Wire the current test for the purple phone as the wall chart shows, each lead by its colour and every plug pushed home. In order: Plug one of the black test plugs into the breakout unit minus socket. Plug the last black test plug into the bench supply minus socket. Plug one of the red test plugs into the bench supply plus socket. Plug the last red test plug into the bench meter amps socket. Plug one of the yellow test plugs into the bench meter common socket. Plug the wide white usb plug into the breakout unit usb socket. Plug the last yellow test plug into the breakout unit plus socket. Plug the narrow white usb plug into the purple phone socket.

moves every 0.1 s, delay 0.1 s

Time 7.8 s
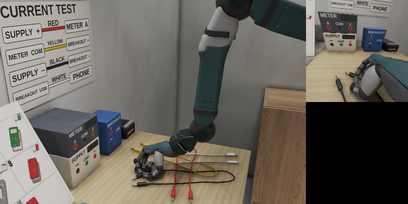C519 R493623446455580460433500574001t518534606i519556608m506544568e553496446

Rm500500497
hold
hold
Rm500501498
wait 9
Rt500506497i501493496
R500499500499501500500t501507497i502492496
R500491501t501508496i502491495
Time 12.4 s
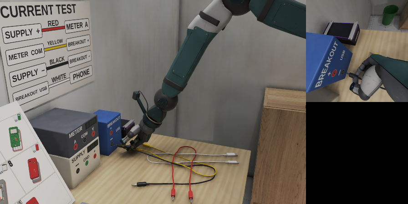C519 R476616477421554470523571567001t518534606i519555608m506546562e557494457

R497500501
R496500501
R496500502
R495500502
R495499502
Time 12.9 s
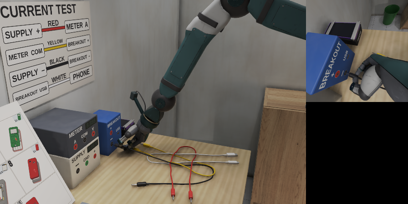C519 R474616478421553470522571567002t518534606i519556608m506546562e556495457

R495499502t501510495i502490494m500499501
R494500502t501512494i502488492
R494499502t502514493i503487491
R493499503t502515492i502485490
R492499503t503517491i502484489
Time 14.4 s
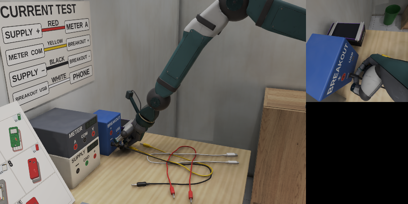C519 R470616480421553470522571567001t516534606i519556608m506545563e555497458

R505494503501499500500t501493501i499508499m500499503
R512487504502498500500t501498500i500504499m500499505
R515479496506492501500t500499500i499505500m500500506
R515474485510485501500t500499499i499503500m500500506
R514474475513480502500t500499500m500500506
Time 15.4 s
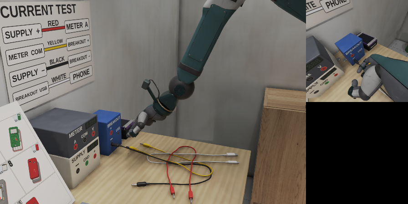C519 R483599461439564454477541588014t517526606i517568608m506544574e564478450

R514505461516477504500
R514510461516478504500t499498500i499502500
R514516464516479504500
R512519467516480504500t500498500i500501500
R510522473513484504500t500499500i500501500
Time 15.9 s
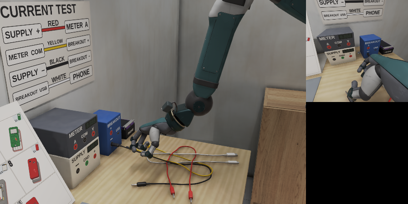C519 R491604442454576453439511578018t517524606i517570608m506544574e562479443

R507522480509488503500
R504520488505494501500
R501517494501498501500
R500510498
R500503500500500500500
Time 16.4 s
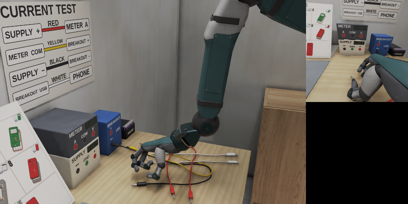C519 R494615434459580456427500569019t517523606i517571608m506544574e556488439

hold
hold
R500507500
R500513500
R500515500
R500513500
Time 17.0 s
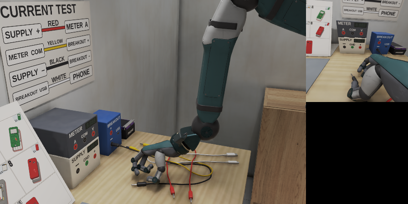C519 R494618434459580456427500569019t517523606i517571608m506544574e554491439

R501510500
R500507500
R500504500
hold
hold
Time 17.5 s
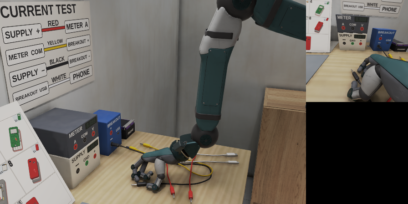C519 R494623434459580456427500568019t517523606i517571608m506544574e552496439

Rt501505500i501495500
hold
Ri500495500
Ri500495500
Rt500501500i500495500
Rt500502500i501495500
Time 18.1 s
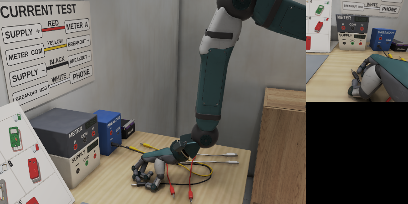C519 R494623434459580456427500569011t518528606i517565608m506544574e552496439

Rt500503500i501495500
Rt500504500i501495500
Rt500504500i500495500
Rt500500499i500499499
Rt501504498i501496497m500500498
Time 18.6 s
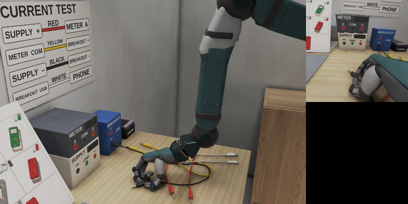C519 R494623434459580456427500569004t518531607i519558608m506544574e552496439

Rt501507496i502493495m500500497
Rt501508497i502492496m500500497
Rt501508497i501491496m500500497
Rt501508497m500500497
Rt501509496i501490495m500500497
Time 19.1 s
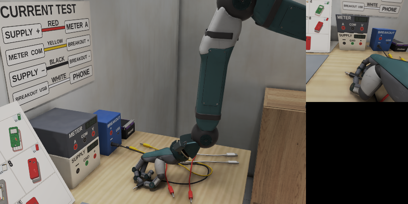C519 R494623434459580456427500569001t518534605i520556607m506544571e552496439

Rm500500497
Rt502512493i503487492m500500497
Rt502516491i504484489m500500497
R500497500m500500497
R500488500499501500500t502517491i504483489
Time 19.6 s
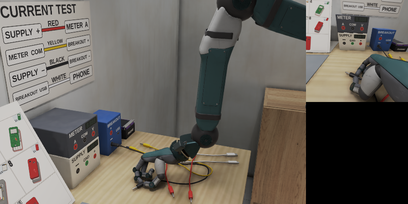C519 R494623434459580456427500569000t518534606i519556608m506544566e552496439

R497480500496503499500m500501498
R493477499490508497500
R489479498485513496500
R487483498483515496500
R487485498483515496500
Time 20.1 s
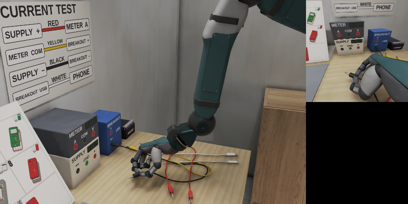C519 R491613434456574450436513576000t518535606i519555608m506545563e556487438

R486486497483516496500
R487487497483516495500
R487489497483516495500
R487492497484517495500
R486496497484517495500
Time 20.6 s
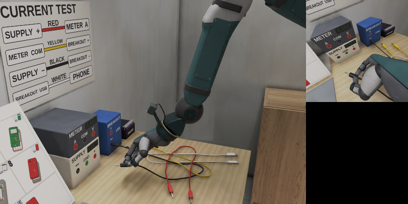C519 R483606432444560443463544582001t518535606i519555608m506545563e559482436

R485500497485517495500
R485505496485517495500
R485510496485518495500
R485512496485518495500
R484512496486518495500
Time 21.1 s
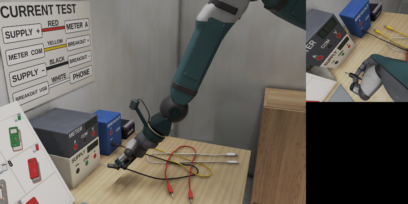C519 R474606430431549447494569572001t518534606i519556608m506545563e557485434

R480512498487518495500
R478511500489516495500
R479507503493511497500
R481504505497505499500
R485501505499502499500
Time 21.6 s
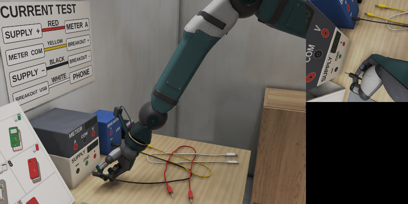C519 R463612429420545460520582553001t518534606i519556608m506545563e553494433

R491500504
R496500502
R499500501
hold
hold
R500500501500499501500
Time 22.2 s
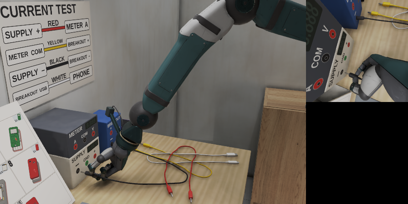C519 R459613431420545461521583552001t518534607i519556609m506545563e551497433

R498500501501498503500
R496500502502498504500
R495500502
R496500502
R497500502
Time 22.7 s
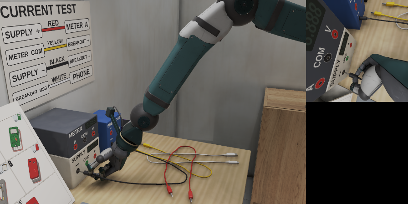C519 R457613432419543460517582554001t518534607i519556609m506545563e551498434

R496500502
R496499502
R496500502
R495500502
R495500502
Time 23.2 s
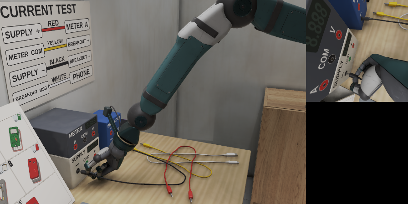C519 R455613432419543460517582554001t518534607i519556609m506545563e551500434

R494500502
R494499502
R493498502500500500500
R492499503
R492499503
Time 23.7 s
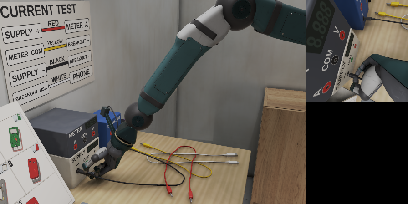C519 R454613433419544460517582555001t517534606i518556609m506545563e550501434

R491499503
R491499502500500500500
R491499502
hold
hold
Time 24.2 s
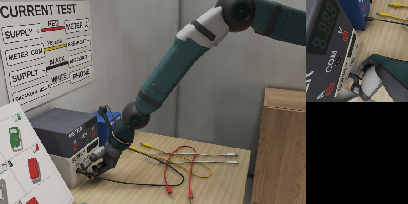C519 R452613434420544460518582555001t516534606i518556609m506545563e550502435

hold
hold
R495500501t502511494i502489493
R496500500t500502499i500498499
R497500500t500498500i499502500
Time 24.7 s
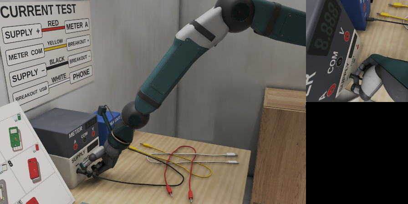C519 R452613434419544461518582555001t515534606i520556609m506545563e550502435

R500499500t500496501i499504500
R506495504501499500500t501493501i499509499m500500502
R515490508503498500500t502498500i500504500m500499504
R525484506506492501500t501498500i499505500m500499506
R533480501511485502500t501500499m500500506
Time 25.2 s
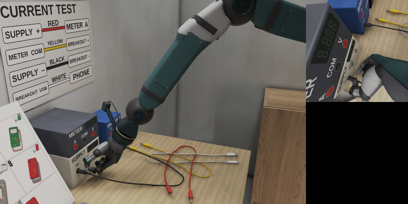C519 R456610437420545459516580558009t516529607i518563608m506544566e551498436

R539478497514480503500m500500506
R542479494517477503500
R544483492518476503500t501500500m500500503
R544488491518476503500t501499500i500501499
R545493490518476503500
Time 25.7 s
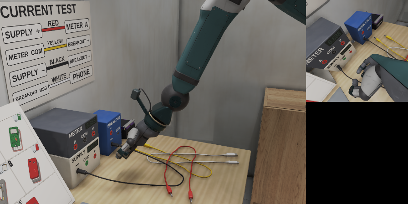C519 R479599434437555445483559579011t517529606i517565608m506544573e561479437

R546497489518476503500t500498500
R545500489518477503500i500501500
R544503489518477503500i500501500
R543507489519477503500
R542511489519477503500t500499500i500501500
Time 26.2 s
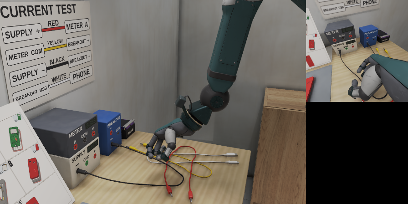C519 R505600429459573445444528578014t517527606i517567608m506544574e568471436

R540515489518478503500
R537518489517479503500i500501500
R530519491514483502500
R523520493511487502500
R513520495506492501500
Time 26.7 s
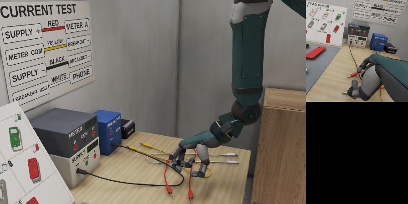C519 R525609425474587458418503557015t517526606i517568608m506544574e564475433

R505519497502497500500
R502511499
hold
R500500500
hold
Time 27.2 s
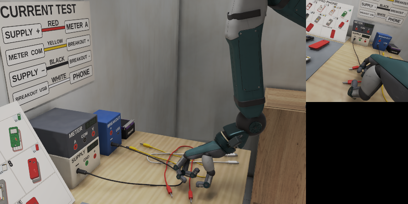C519 R528615424475588460415500553015t517526606i517568608m506544574e559482432

hold
hold
R500506500
R500513500
R500515500
R500514500
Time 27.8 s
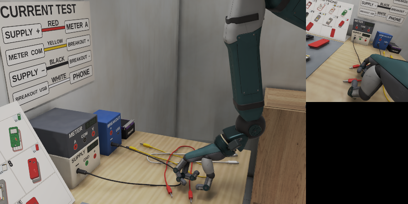C519 R528618424476588460415501553015t517526606i517568608m506544574e557485432

R500510501
R500507501
R500504500
R500501500
hold
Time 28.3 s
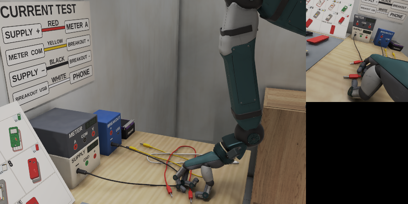C519 R528623424476588460415501553015t517526606i517568608m506544574e554491432

Rt500505500i500495500
hold
Ri500495500
Ri500495500
Rt500501500i500495500
Rt500502500i500495500
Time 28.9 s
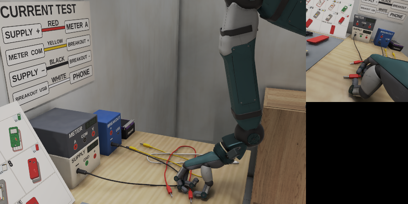C519 R527623424475588460415501553007t517531606i518562608m506544574e554491432

Rt500503500i500495500
Rt500504500i500495500
Rt500501500i500499500
Rt501502498i501497497
Rt501506496i501493495m500500497
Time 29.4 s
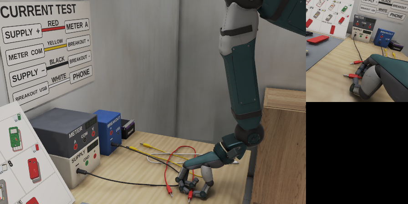C519 R527623424475588460415500553002t517533607i518557609m507544574e554491432

Rt501509495i502491494
Ri502492496m500500497
Rt500509496i502490496m500500497
Rm500500497
Rt500510496i501490495m500500497
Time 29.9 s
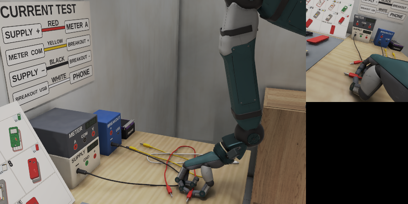C519 R527623424475588460415501553001t518534606i520556608m507544570e554491432

Rt500510495m500500497
hold
Rm500500497
Rt501512494i502489493m500500497
Rt502516490i503484489m500501498
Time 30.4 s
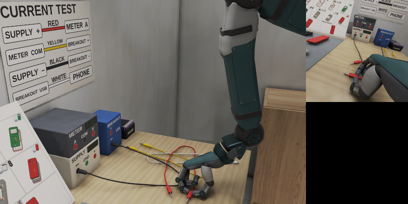C519 R527623424475588460415500553001t518534606i519556608m507544565e554491432

R500498500t502517490m500501498
R499490501t502518489i504483488
R497480502498502499500
R491474506493509497500
R483473510489515496500
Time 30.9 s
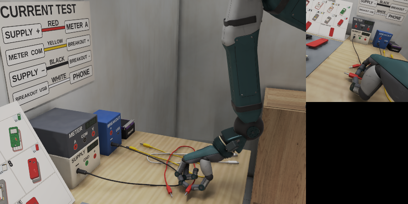C519 R526617424475587458417503556001t518534606i519556608m507545563e557486433

R477474512487518495500
R475477514486520494500
R474480515485520494500
R473483515486521494500
R471490516486521494500
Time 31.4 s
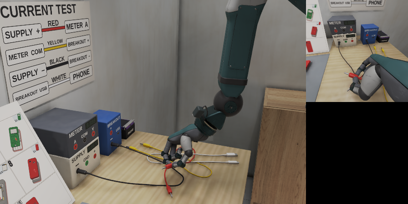C519 R513604431466577447443528577001t518534606i519556608m507545562e567472436

R469496517487521495500
R468499518487521495500
R468500518487521495500
R468504517488522495500
R469508517488522495500
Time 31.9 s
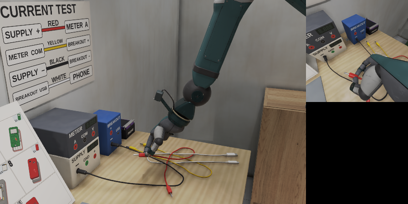C519 R495602439450567445480553582001t518534606i519556608m507545562e567473439

R470513517488522494500
R471517516489522495500
R471518515490521496500
R471517515492518496500
R474512513495512497500
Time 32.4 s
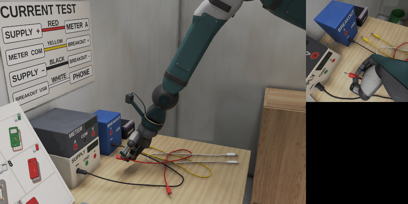C519 R478610447436562455518570569001t518534606i519556608m507545562e558484442

R477506511497507499500
R483502509
R488501507500501500500
R494500504
R498499501
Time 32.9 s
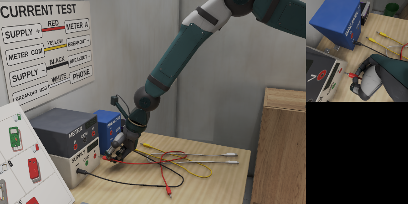C519 R468613452433562459526572564001t518534606i519556608m507545562e554493444

hold
R500500500
hold
R498500500498503499500
R496500500497507498500
R495500500498505498500
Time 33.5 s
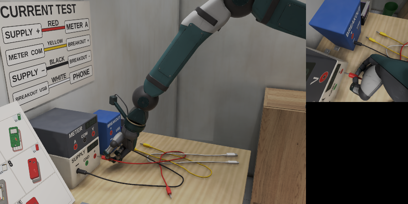C519 R467613452432561460529573562001t518534606i519556608m507545562e554494444

R496500501499502499500
R496500502
R496500502
R496500502
R496500502
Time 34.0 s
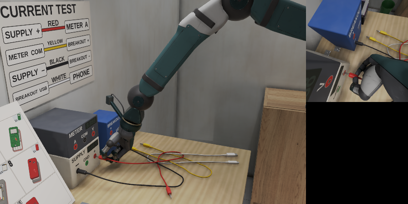C519 R464613453431562461532573560001t518534606i519556608m507545562e553496444

R496500502
R495500502
R494499502
R494499502
R494499502
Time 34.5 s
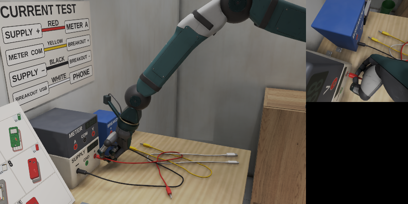C519 R462613454432562461532573560001t518534606i519556608m507545562e552497445

R493500502
R492500502
R492499503
R491500503
R491500502
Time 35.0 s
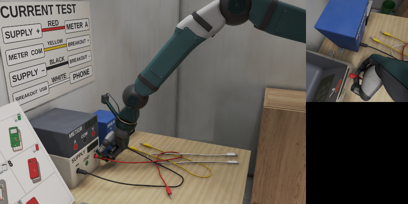C519 R461613455432562462532573560001t515535606i518556608m507545562e552499445

hold
R493500502
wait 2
R495500501t503510495i502489494
R496500501t500501500i500499500
R497500500t500498500i500502500
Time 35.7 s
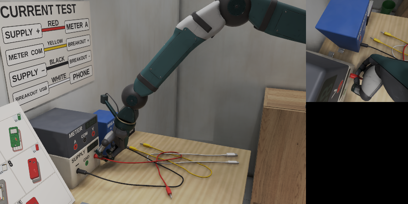C519 R460613455432562462532573560001t514535606i518556609m507545562e552499445

R499499500t501495501i500504500
R505494503501499500500t501493501i499508499m500499502
R512488505502497500500t502498500i500504499m500499505
R519482501505490501500t502499500i499504500m500498507
R524480495508482502500t502500500i499503500m500499507
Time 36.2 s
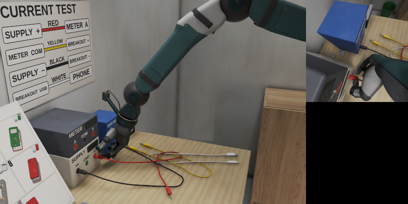C519 R462610456432562461531572562009t515529607i518563608m507544565e553496446

R525480490510477503500m500500506
R525482487512475503500t501499500
R525485485512474503500t501499500m500500503
R525488484513474503500t501498500i500501500
R525492483513475503500
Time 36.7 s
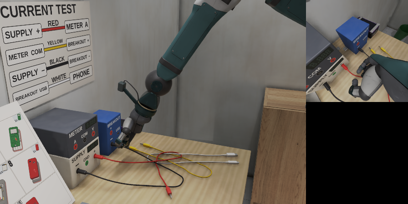C519 R477601451448568448496559581011t517529606i517566608m507543573e562480444

R526495482513475503500
R526497482513475503500t500499500
R526500481513476503500i500501500
R526503481514476503500
R526505482514475503500t500499500i500502500
